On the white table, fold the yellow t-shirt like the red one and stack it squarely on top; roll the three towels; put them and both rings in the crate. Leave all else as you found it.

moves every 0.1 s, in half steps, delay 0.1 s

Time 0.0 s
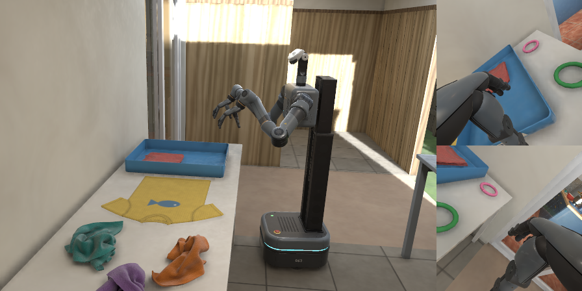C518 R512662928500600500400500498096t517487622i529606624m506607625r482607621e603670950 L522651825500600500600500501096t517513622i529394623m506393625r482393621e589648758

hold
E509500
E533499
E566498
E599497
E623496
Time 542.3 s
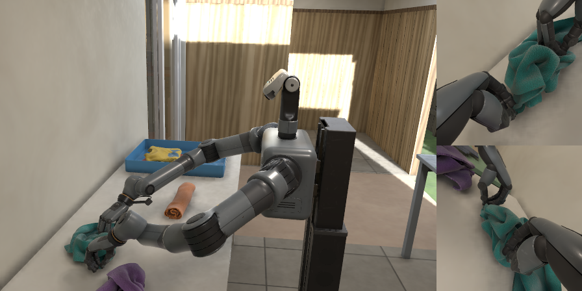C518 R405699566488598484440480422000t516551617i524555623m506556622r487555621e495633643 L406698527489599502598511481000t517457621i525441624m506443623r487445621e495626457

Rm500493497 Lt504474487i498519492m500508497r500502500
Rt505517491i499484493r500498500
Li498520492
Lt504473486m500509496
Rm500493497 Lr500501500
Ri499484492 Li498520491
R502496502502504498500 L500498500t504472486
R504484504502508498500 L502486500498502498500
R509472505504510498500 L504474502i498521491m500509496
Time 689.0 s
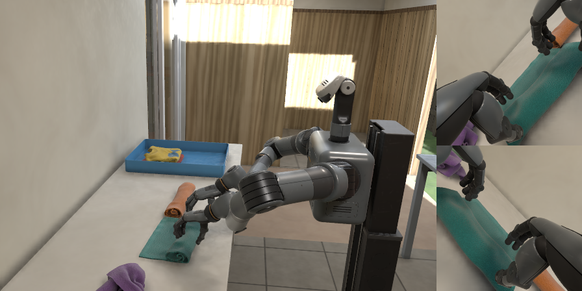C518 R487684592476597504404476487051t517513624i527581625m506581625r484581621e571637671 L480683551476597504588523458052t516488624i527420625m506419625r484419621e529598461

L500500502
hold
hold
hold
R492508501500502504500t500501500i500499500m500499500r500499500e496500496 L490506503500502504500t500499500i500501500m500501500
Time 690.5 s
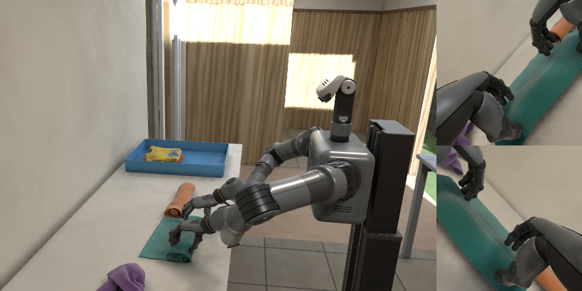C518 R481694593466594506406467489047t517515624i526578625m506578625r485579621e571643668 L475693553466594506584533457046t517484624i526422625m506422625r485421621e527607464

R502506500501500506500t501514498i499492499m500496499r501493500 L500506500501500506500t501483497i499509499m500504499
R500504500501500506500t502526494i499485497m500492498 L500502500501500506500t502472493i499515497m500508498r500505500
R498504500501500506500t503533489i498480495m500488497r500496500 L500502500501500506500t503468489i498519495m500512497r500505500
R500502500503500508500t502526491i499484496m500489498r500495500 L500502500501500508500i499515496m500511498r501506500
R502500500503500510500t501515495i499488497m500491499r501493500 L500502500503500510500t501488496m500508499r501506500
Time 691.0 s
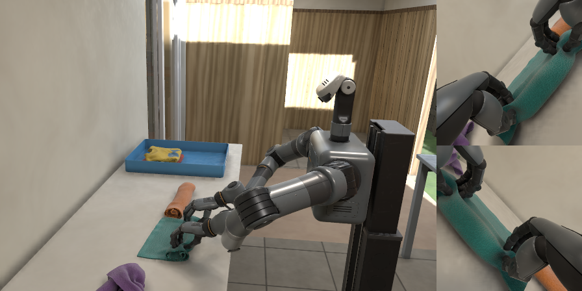C518 R481696593462592507408462488007t518542618i525563622m506568623r485571621e573645667 L475694553462592506583537458006t518457618i525436622m506432622r485430621e527610464

R502502500501500510500t501509497r501493500 L502502500503500510500t501492498i499510498r501506500
R500504500501500510500t501508497m500493499r501494500 L502504500501500510500t501491497i499511497m500506499r500505500
R500504500503500512500t501507498i499491498r500495500 L500504498501500512500t501491497i499512497m500506499r500504500
R500504502503500514500t501509497i499489497m500493498 L500504498501500514500t501489496i499513497m500507499r500504500
R500504502502500516500t501511496i499488497m500492498r500497500 L502504500502500516500i499514496e498512504
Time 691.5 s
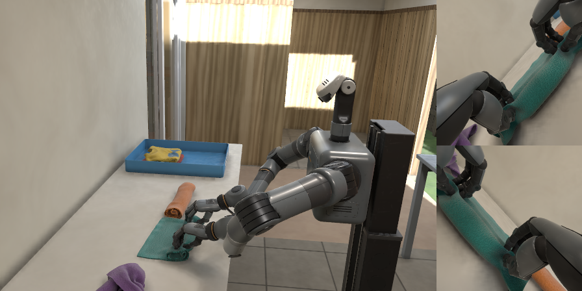C518 R482696593452587509412453487004t518542619i525561623m506564624r486561621e575648666 L475695552452588508578546458003t518456619i525437624m506436623r486438621e527614464

R500504500502500516500t501510496r500497500 L502504500504500516500i499513496m500507498r500503500
R500504500503500510500t501508498i499490497 L500504500503500510500t501491497i499512496m500506498r500503500
Rt500506499i499492498m500494499r500498500 Lt500495499i499510497m500505498
Rt500503500i499493498m500495499r500498500 Lt500497500i499508498m500504499
Rt500505499i499492498r500498500 Lt500495499i499510498m500505499r500501500
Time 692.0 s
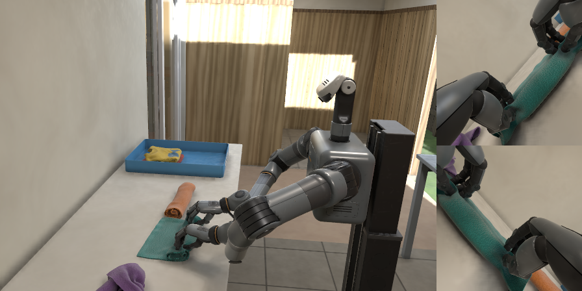C518 R482696593445583510417446486003t518542620i525561624m506562625r486558621e577650666 L475695553445583510574554460003t518457620i525438624m506438624r486442621e527617464

Rt502516494i499486495m500491497r500497500 Lt502483493i499515495m500508497r500501500
Rt503523488i498481492m500489495 Lt503477489i498519493m500510496r500502500
Rt503524488m500488495 Lt503477488i498519492m500510496
R500502502500500498500i498480492 L500500498498500498500t503477488r500502500
R510496501497500488500r500498500 L510496497497500488500t503477488i498520492m500511496r500502500
R522492498496500478500t503524488m500488495 L522490496496500478500
R528488495495500472500e492472515 L530486495495500472500
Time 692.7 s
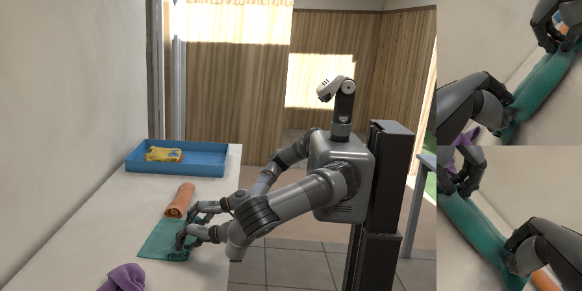C518 R482695593447584509415449487001t518543621i525560625m506561625r487555621e577649666 L476695552448585509576551459001t518457620i525439625m506439625r487444621e528616464

R530488495495500470500i498479491m500488495r500499499 L532486495495500472500t503476488i498520492m500511495r500501500
R532490495495500470500t503525487r500499499 L532490497495500472500i498520492
R534494494495500472500m500488495r500499500 L532494497495500472500t503475487i498520492m500511495r500501500e501464494
R536496494495500472500e496488504 L534496494495500472500e502462498
R534496494495500474500r500499500e493480509 L534496494497500474500i498520492m500511495r500501500
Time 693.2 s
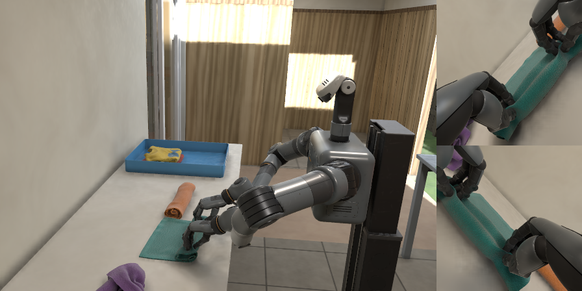C518 R491694591471596505405471489000t518542621i525559625m506560625r487553621e576643670 L485692551471595505586528457001t518457621i525440625m506440625r487446621e529607461

R522498496498500484500t503526487 L522498498498500484500
L508498499
R500500500 L500500500498500498500t504474486i498520491m500511495
Ri498479491
Rm500488495 L500500500500500500500
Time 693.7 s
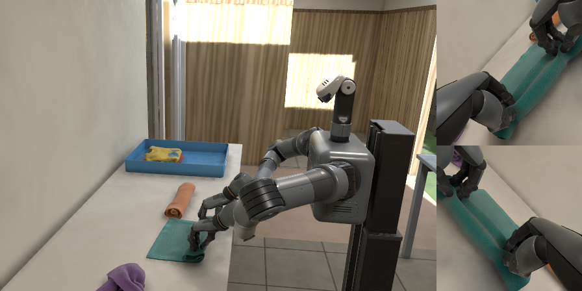C518 R497693591483598503402483489000t518542621i525559625m506559625r487552621e574640671 L490692550483598503588517457001t518458621i525440625m506441624r487447621e529602460

hold
Rt503527486r500499500
hold
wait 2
L498500500
hold
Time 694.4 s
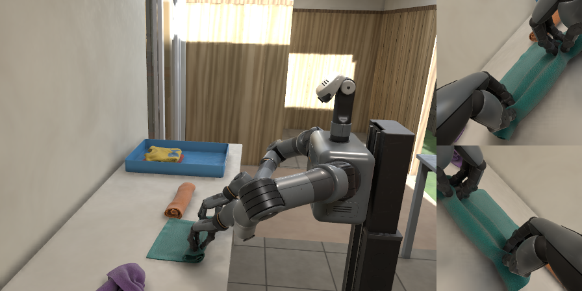C518 R496693591483598503402483489000t518542621i525559625m506559625r487552621e574640671 L490692550483598503589517457001t518458621i525441625m506441624r487447621e529602460

hold
hold
R506502499501500508500t503524488i498481492m500489495r500501500 L506502497501500508500t503476489i498518493m500510496
R512504499501500512500t501512495i499489496m500494497r500504500 L512504497501500512500t501489496i499511496m500505498r500497500
R512502499500500500500t499493501i500502499m500503499r499508500 L512502497500500500500t499507501i500499499m500497499r499492500
